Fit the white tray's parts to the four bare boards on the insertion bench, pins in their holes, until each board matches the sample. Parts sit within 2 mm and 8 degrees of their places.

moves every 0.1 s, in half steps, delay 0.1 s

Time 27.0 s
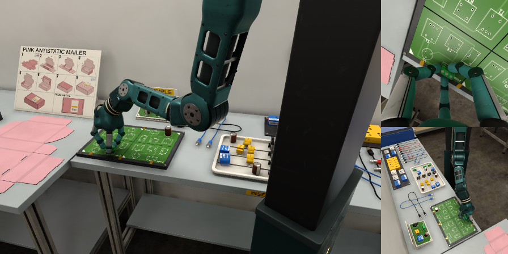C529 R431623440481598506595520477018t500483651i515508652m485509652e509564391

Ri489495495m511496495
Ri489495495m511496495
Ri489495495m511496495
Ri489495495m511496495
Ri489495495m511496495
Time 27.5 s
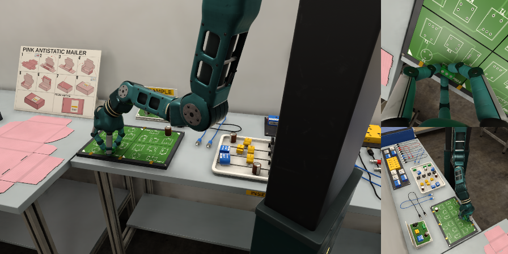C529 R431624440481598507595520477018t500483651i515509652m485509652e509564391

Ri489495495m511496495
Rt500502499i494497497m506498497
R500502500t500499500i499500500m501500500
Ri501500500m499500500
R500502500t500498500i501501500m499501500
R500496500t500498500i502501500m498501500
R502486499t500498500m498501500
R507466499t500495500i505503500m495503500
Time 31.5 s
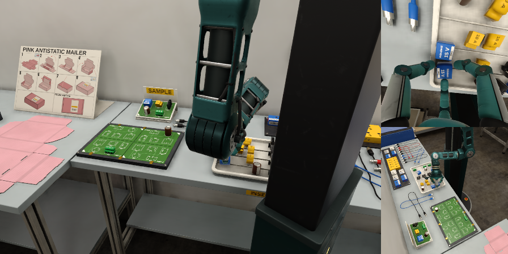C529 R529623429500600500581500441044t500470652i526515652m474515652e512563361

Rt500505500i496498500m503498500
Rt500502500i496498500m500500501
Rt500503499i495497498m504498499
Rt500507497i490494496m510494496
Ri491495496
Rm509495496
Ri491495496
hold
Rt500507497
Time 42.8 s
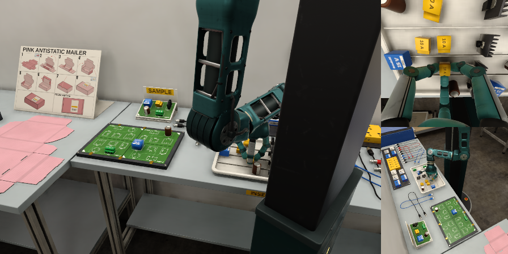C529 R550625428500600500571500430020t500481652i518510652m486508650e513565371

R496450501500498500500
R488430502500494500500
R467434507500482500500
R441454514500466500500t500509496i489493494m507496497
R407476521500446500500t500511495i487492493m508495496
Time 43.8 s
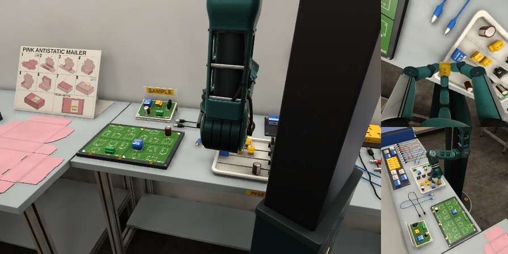C529 R514610436501600500600499493020t500482652i517510651m486508650e522565372

R361500534501438504500
R360500532501444504500i486490492
R360500532500450503500i486490492m509495496
R358500534500454503500i486490492
R359500535500460503500i486490492
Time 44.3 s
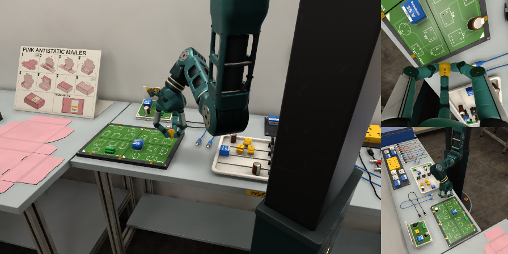C529 R483610443501600501592499539020t500482652i517510651m486508650e520565388

R361500534501464504500i486490492
R361500534501468504500i486490492
R363502533501472504500i486490492
R378514530500478503500i486490492
R399530526500482503500i486490492
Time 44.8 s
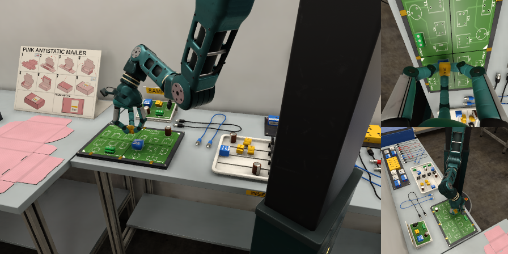C529 R444611451499600501574500567020t500482652i517510651m486508650e496555412

R432548519i486490492
R462556511501494502500i486490492
R488546505i486490492
R497528503i486490492
R501512502i486489492
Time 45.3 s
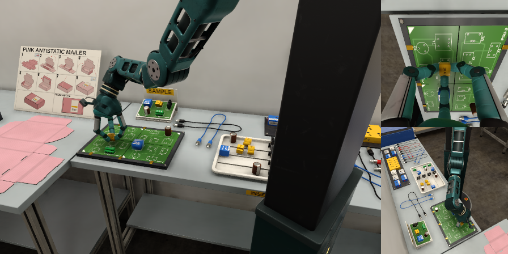C529 R431622454499600501569500572020t500482652i517510651m486508650e487547419

Rt500508497i491492495m504498498
Ri491492495
Ri491492495
Ri491492495
R500504500i491492495
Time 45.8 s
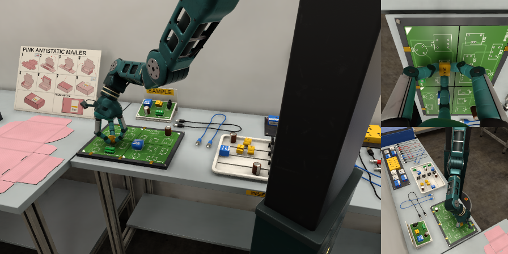C529 R431623454499600501569500572020t500481652i517510651m486508651e487547419

R500506500i491492495
R500508500i491492495
R500508500i491492495
Ri491492495
Ri491492495
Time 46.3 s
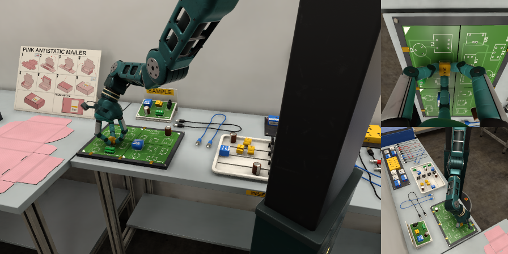C529 R432624454499600501569500572020t500481652i517510651m486508651e487547420

Ri491492495
Ri491491495
Ri491491495
Ri491491495
Rt500506497i493493496m503498499
R500502500t500502499i498498499m501499500
Rt500499500i501500500m499500500
R500502500t500499500i501501500m499501500
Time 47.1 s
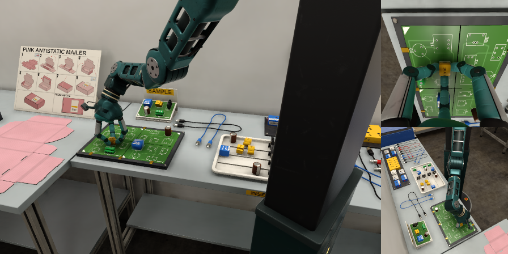C529 R432625454498600501569500572022t500480652i518511652m485509651e486546420

Rt500498500i501501500m498501500
Rt500498500i502501500m498501500
Rt500496500i503502500m497502500
R500498500t500497500
R500496500t500497500i501501500m496502501
R500488500
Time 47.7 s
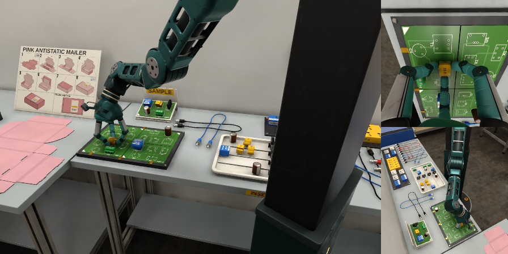C529 R431625454499600501569500572030t500476652i522512652m482510651e486546420

R502478499t500503500i499499500m500500501
R509456498500502500500i497498501
R523440493500506500500t500501500i500500501m500500501
R551444489500512500500t500504498i494497498m505497498
R579464482500518500500t500501500i498499500m501500500
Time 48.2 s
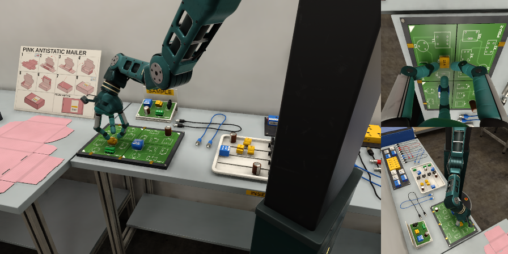C529 R433616454498600501570500571029t500478652i520512653m481511652e490550417

R606484476499524498500t500503499i496497498m503498498
R623496472499530498500t500505498i493496497m506496497
R632502470499534498500t500499501i501500501m498501501
R633502468499538498500
R630502468499542498500
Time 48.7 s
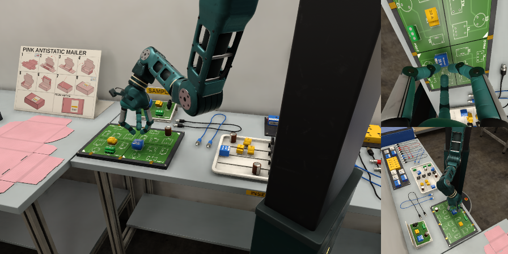C529 R460611448498600502584500554017t500482650i514508650m486508650e510562401

R630502468499544498500m498501501
R632502470499550498500
R632502470499554498500
R632502470499560498500
R632502470500566497500
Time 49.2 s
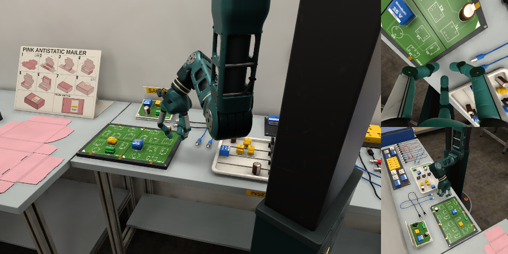C529 R493611441498600501599501515026t500479653i518511653m481511652e523566379

R633502471499572496500
R632502470497576497500
R632502470499582498500
R633502471500584497500
R633502471499584496500
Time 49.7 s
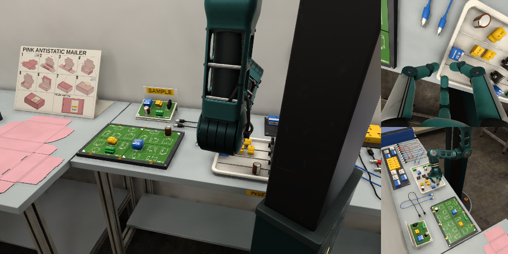C529 R527611433498600501589502454026t500479653i518511653m481511652e516564365

R632502470497582497500
R626502472497576497500
R613504475497566497500
R585518480499548498500
R556530486499530498500
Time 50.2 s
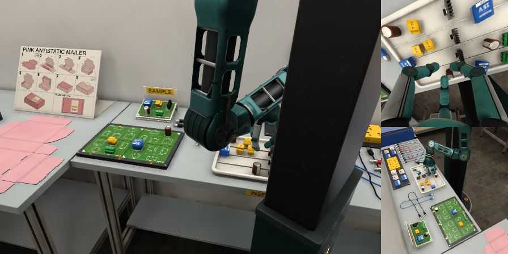C529 R558612426499600500540501408026t500479653i518511653m481511652e512565373

R529532494500514497500
R510522499500506497500
R502512499
hold
hold
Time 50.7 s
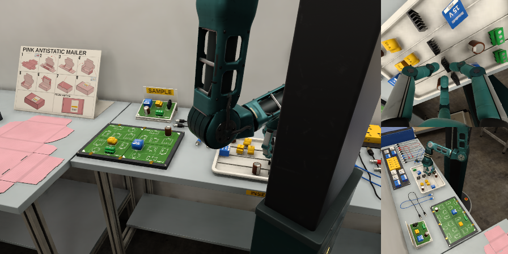C529 R566617425500600500526500403026t500479653i518511653m481511652e514565375

hold
hold
R500506500
R498512501
R497524500
R500532500t500503500i497498500m502499500
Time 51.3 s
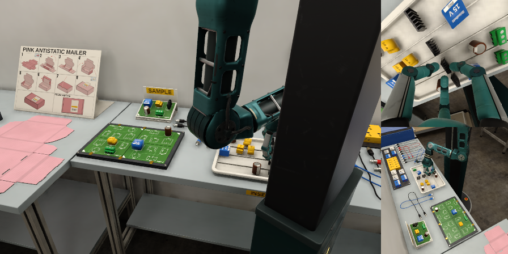C529 R566619425500600500526500403026t500479653i518511653m481511652e513565375

R500530500t500505500i495497500m504498500
R501518502t500505500
R500508500t500504500i496498500m504498500
Rt500502499i497498498m502499499
Rt500504498i492496496m506497497
